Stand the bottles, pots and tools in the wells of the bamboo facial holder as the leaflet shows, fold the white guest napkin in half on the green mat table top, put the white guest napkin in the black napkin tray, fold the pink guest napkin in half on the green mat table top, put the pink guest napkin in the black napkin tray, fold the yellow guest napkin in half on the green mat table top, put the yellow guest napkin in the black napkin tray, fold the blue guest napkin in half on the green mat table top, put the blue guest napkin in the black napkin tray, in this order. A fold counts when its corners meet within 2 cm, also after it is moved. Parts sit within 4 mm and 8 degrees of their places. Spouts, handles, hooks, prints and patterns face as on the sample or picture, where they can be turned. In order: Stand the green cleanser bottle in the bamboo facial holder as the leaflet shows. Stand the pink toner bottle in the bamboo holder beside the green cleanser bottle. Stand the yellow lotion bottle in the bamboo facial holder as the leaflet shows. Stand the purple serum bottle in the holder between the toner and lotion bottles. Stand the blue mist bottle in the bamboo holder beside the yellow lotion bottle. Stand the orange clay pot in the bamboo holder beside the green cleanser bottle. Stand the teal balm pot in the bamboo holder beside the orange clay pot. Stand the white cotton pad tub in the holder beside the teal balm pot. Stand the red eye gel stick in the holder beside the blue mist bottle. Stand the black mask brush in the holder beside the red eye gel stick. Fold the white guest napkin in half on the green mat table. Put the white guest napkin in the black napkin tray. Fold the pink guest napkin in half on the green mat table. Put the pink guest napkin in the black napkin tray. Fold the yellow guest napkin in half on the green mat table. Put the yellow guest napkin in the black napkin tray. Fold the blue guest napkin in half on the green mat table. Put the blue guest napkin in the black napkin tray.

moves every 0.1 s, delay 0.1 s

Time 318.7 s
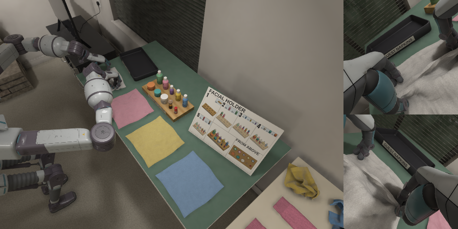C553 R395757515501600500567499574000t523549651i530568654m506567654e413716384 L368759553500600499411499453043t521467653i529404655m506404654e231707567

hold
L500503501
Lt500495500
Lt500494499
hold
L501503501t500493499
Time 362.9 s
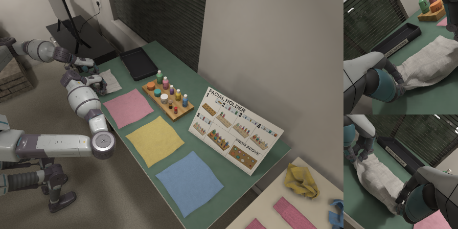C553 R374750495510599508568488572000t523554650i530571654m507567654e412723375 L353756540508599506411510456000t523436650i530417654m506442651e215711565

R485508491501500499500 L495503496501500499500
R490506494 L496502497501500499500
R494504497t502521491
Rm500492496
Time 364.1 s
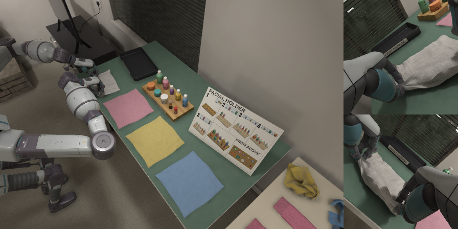C553 R373751495508599506568490572000t523554651i530571654m506567653e412723376 L353756540507600505411509456000t523436650i530417654m506442651e216711565

R517498511498500503500 L509499506498500503500
R517502511498500502500 L509500506498500503500
R516507510498500502500 L509501506498500502500
R515509509499500502500 L509502506498500502500
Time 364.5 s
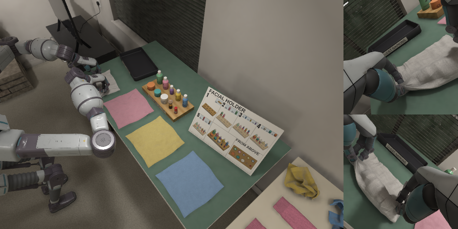C553 R381751500504600502568495573000t523554651i530571655m506567653e413721377 L357756543502600502411503455000t523436650i530417654m506442651e222711566

R514510508499500503500 L508503505498500502500
R512510507499500502500 L508502504499500502500
R510508506499500502500 L506502504499500502500
R507506504 L504501502
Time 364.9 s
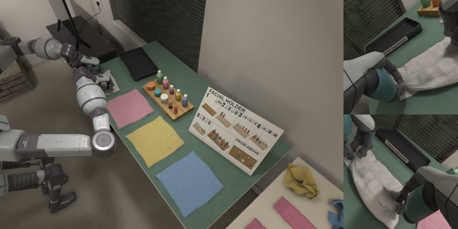C553 R385755503501600501569499573000t523554651i530571655m506567653e412723377 L360757545499600500410499455000t523436650i530417654m506442651e226711566

R504502502 L502501501
hold
hold
hold
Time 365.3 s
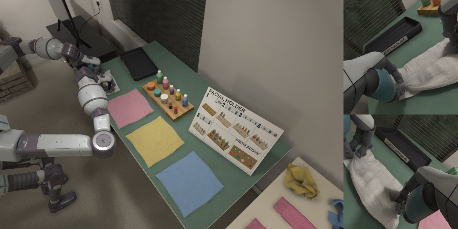C553 R386755503500600501569499573000t523554651i530571655m506567653e412723377 L361757545499600500410499455000t523436650i530417654m506442651e227711566

hold
R501501501t502519492m500493497 L501500501t501483492
R502500501t501506497i500493496m500503499e501495500 L503500502t500499498i500507498m500492502
R503500502t499482502i500512500m500516501e501496500 L504500502t498525503i500495500m499474504
R504499502t499467503i500522500m500522501 L504500502t498540504i500487501m499468505
R503501502t499465503i500526501m500518501 L503500502t499538504i500485501m500467503
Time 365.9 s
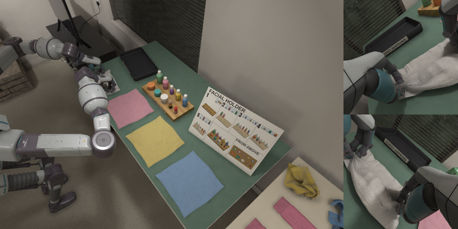C553 R387755504501600501569499573000t522552650i530572653m506572653e412722377 L362757545499600500410499455000t523440650i530418653m506435653e227712566

R503500502t499479501i500516500m500516500 L503500502t499526501i500490501m501483500
R503500502i500506500 L503500502i500497500m501492498
R503500502 L504500502
R503500502 L504500502
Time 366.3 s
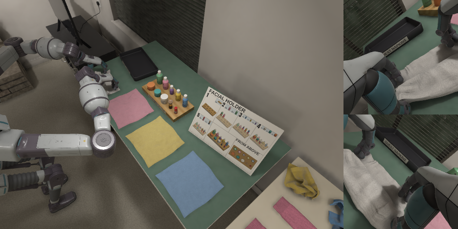C553 R389755505500600501569499573056t521520653i530596654m506595654e412722377 L363757546499600500410499456056t521480653i530403655m506404655e229712566

R503500502 L504500502
R503500501 L503500502
R503500501 L503500502
R503500502 L503500501
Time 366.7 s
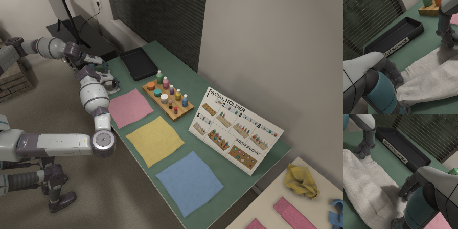C553 R390755505500600501569499573057t521519653i530596655m506596654e412722378 L365758547499600500410499455057t521481653i530404655m506403654e230712566

R503500502 L504500501
R503500502 L504500502
R503500502 L504500503
R502500502 L503500502
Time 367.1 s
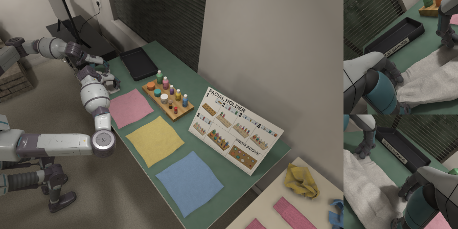C553 R391755506500600501569499573057t521519653i530596655m506596654e412722378 L366758548499600500410499455057t521481653i530404655m506403654e231712566

R502500502 L503500502
R503500502 L503500502
R503500502 L503500502
R502500501 L502500501
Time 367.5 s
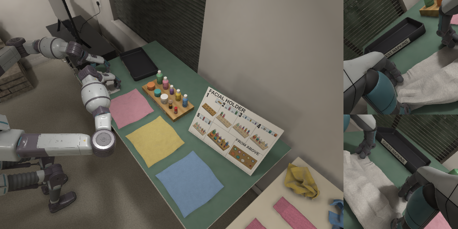C553 R392755507500600501569499573057t521519653i530596655m506596654e412722378 L367758548499600500410499455057t521481653i530404655m506403654e233713566

hold
hold
hold
hold
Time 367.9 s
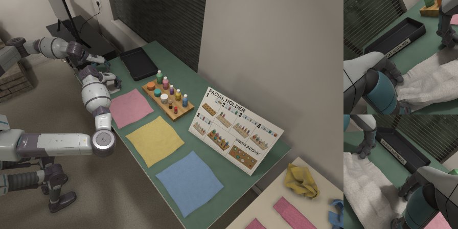C553 R393755507500600501569499573057t521519653i530596655m506596654e412722378 L368757549499600500410499455057t521481653i530404655m506403654e233713566

R500496500501500498500
R500492501503500496500
R502488502505500493500
R504487503506500492500
R508492506506500492500e501496497
